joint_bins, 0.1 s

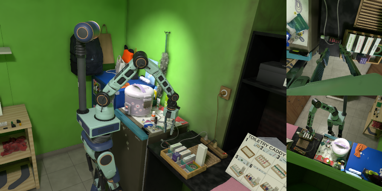R joints 46 33 19 109 -16 39 -42, 431 -241 93, 1 -1 -100, 41 -91 1, 40. Torso joints 442. Base. Camera -550 -1229 920, 55 75 -38, 82 -56 8

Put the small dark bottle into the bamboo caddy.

121 126 131 129 127 130 130 68 128 128 128 128
